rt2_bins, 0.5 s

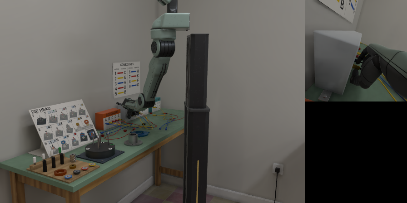R 322 -699 41, 13 -47 -87, -53 -77 34, 11, tips 22 34 128, 24 78 130, 8 52 85, -13 48 75. Base. Camera 132 1633 586, 1 -98 -18, -100 -1 0

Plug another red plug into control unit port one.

0 104 142 160 128 128 128 234 128 128 128 128 128 128 128 128 130 128 128 130 128 128 128
